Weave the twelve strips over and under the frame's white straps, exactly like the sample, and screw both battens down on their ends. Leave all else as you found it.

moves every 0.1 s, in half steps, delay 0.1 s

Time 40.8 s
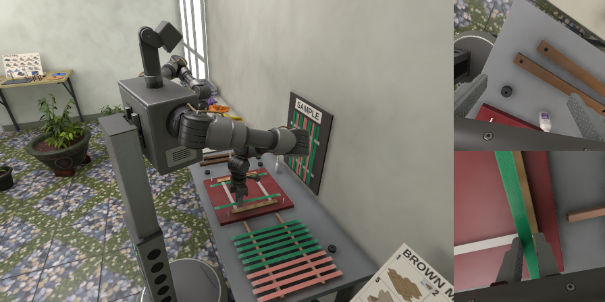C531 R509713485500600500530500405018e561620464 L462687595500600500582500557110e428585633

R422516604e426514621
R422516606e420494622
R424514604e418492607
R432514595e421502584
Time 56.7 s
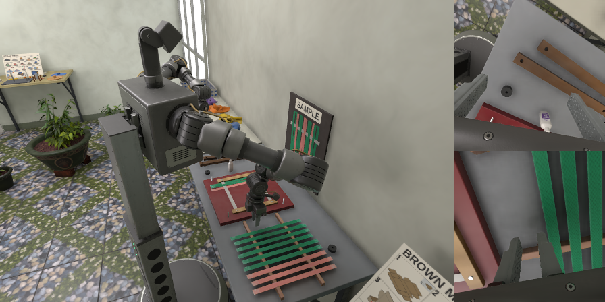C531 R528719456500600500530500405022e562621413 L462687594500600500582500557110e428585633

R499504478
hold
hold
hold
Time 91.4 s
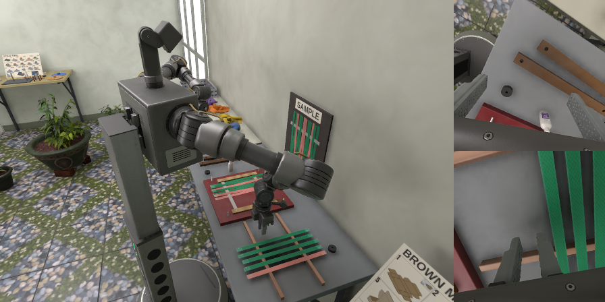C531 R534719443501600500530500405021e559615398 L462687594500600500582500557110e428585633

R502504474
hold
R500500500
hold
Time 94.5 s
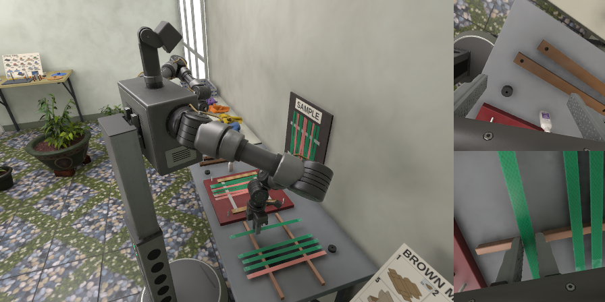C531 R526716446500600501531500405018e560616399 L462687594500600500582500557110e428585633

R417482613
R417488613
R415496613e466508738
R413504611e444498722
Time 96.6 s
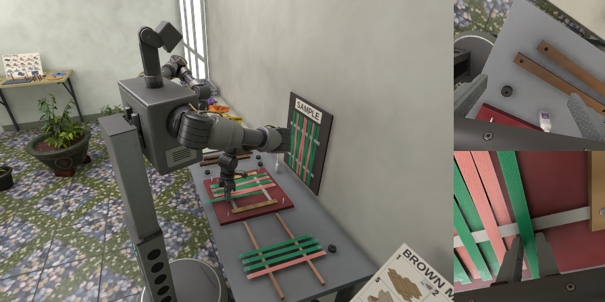C531 R498721503495600498530500405018e551627480 L462687594500600500582500557110e428585633

R551502522
R544502518e511482492
R533506513502500498500
R521506509501500496500
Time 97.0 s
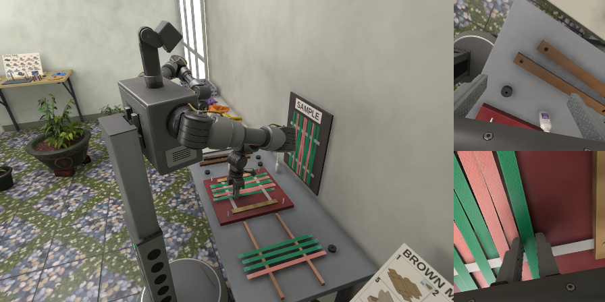C531 R508722507495600498530500405018e555623476 L462687594500600500582500557110e428585633

R510504503501500496500
R502500500500500498510
R500500500500500500503
R500500500
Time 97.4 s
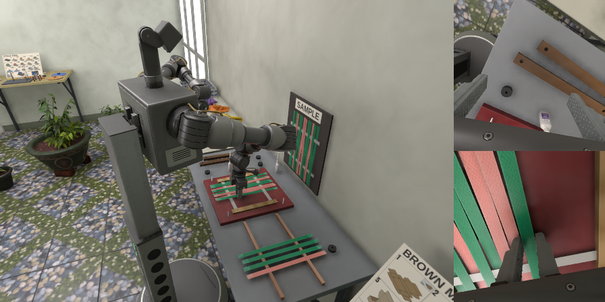C531 R511722508497600499530500405018e555623476 L462687594500600500582500557110e428585633

hold
hold
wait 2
R501490496
R505478491
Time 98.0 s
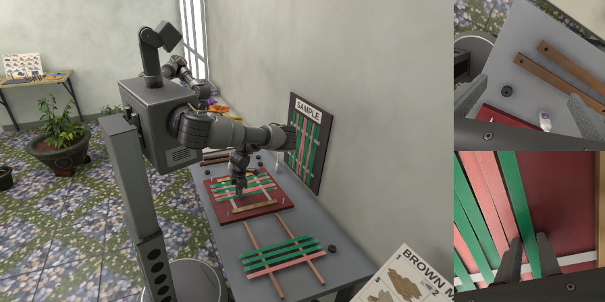C531 R511723508497600499530500405021e555623476 L462687594500600500582500557110e428585633

R518470472
R533472452
R549482428
R561490410500500498500
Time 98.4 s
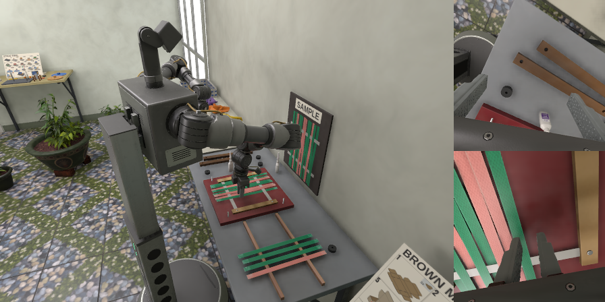C531 R515717503497600499530500405021e559619471 L462687595500600500582500557110e428585633

R568500395e540482378
R570504393e531482369
R572506391500498498500e524478360
R572504393
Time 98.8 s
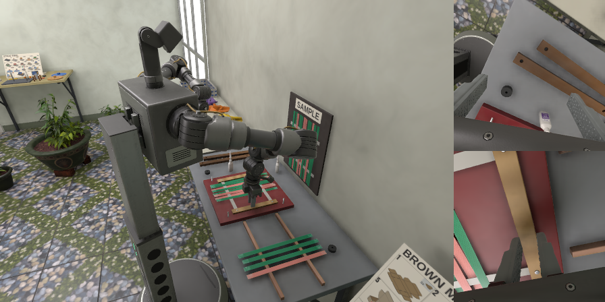C531 R528717483498600499530500405021e566615447 L462687594500600500582500557110e428585633

R572506393
R570506393
R572506393500500498500e474490357
R572506393e466488368
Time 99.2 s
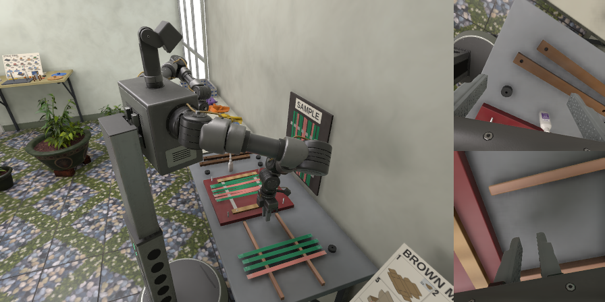C531 R542718461499600499531500405021e567611418 L462687594500600500582500557110e428585633

R565508400e467482392
R557508413e471482421
R541508437500500498500e477490446
R528506462e486492468
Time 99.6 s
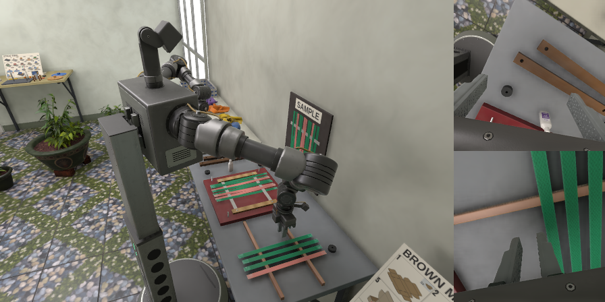C531 R557720438499600500531500405021e559607393 L462687594500600500582500557110e428585633

R512504484
hold
hold
hold
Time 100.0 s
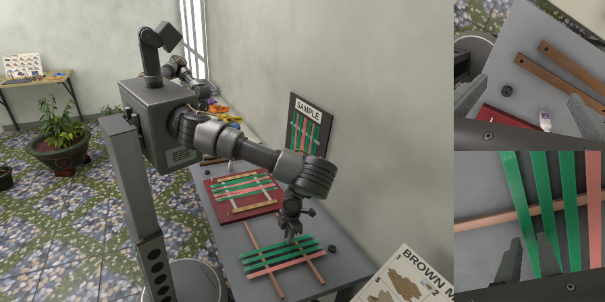C531 R559720435500600500531500405021e558607391 L462687594500600500582500557110e428585633

R500508500
R500518500
R500524502
R500522502
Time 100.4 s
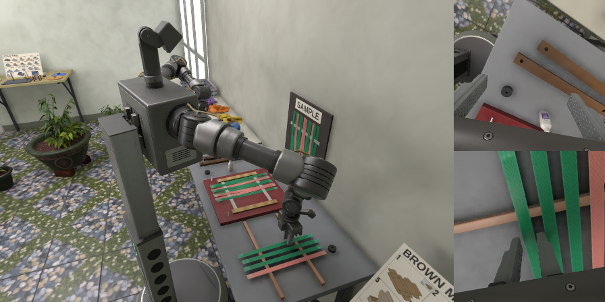C531 R559723435500600500531500405021e558608392 L462687594500600500582500557110e428585633

hold
R500504500
hold
R498500498500500500497
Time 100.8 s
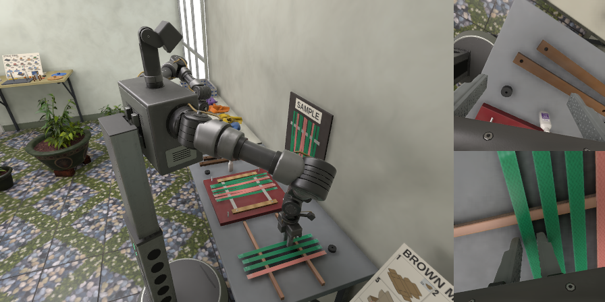C531 R559725435500600500531500405021e558610393 L462687594500600500582500557110e428585633

R498500500500500500496
R500500500
hold
hold
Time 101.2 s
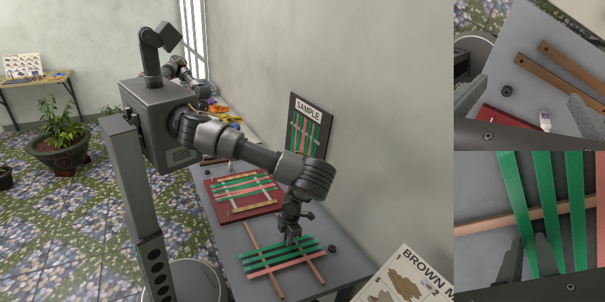C531 R559725435500600500531500405018e558610393 L462687594500600500582500557110e428585633

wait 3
R500488500
R499476506
R501466522
R500462544
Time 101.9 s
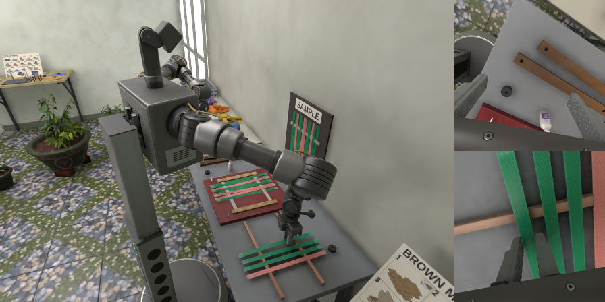C531 R559722436500600500531500405018e558609392 L462687594500600500582500557110e428585633

R499462577
R500466601500502500500
R501474619e537496606
R502482626
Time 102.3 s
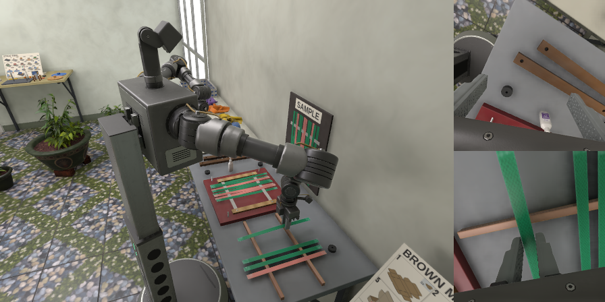C531 R560715452500600500530500405018e563607402 L462687594500600500582500557110e428585633

R500488627
R500490627
R500492627
R500496627
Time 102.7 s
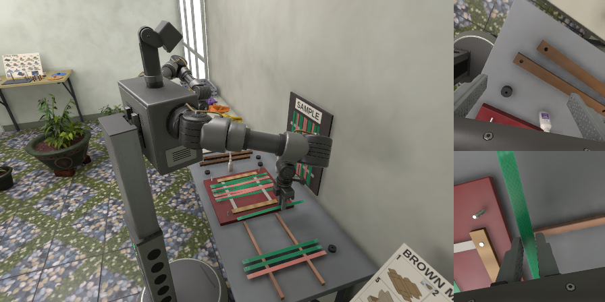C531 R560712479500600500530500405018e568608426 L462687594500600500582500557110e428585633

R500504627e491510620
R501512623e483510621
R501522609
R501528593
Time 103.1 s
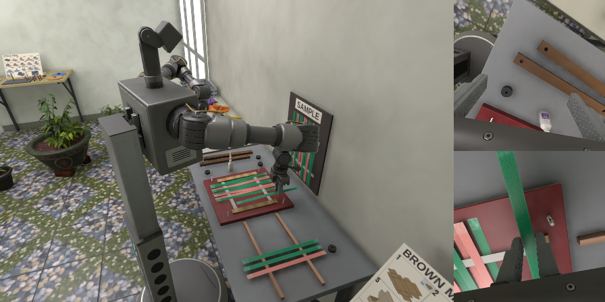C531 R560714505500600500530500405018e567610452 L462687594500600500582500557110e428585633

R501526565
R500516540
R500506516
R499502504
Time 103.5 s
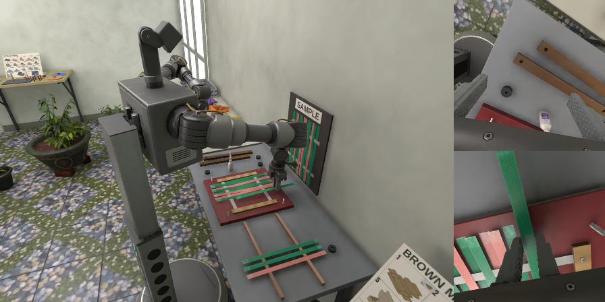C531 R561718517500600500530500405018e562614466 L462687595500600500582500557110e428585633

hold
hold
R498508498503500496500
R494516497503500492500
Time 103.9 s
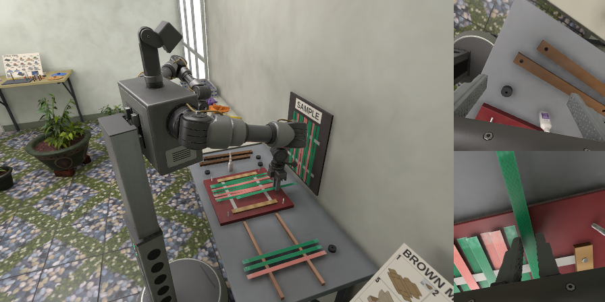C531 R561718517500600500530500405018e562615467 L462687594500600500582500557110e428585633

R479516493503500492500
R463510491
R449504487500500498500
R443502486
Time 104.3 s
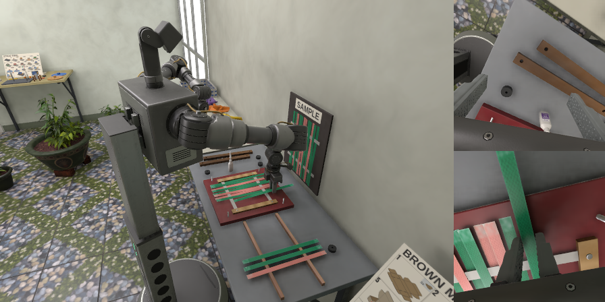C531 R555721516505600502530500405018e562617466 L462687594500600500582500557110e428585633

R439500485
R441500486
R447502486
R453504487
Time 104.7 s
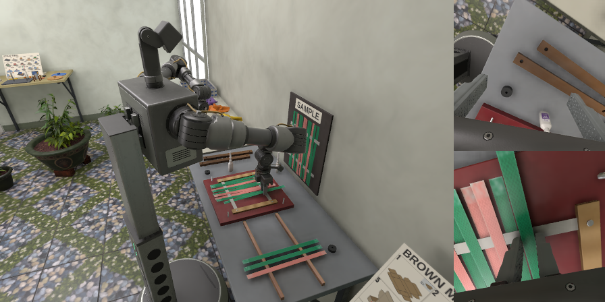C531 R542722513505600502530500405018e561620465 L462687594500600500582500557110e428585633

R465506491500500502500
R477506495499500504500
R488504498
R496502499500498502503
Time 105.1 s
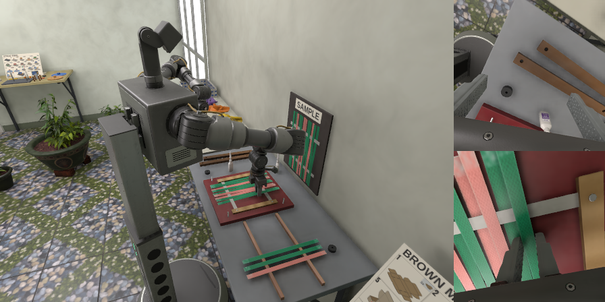C531 R536723511503600501530500405018e560621465 L462687594500600500582500557110e428585633

hold
R500500498500500500500
hold
R500500500
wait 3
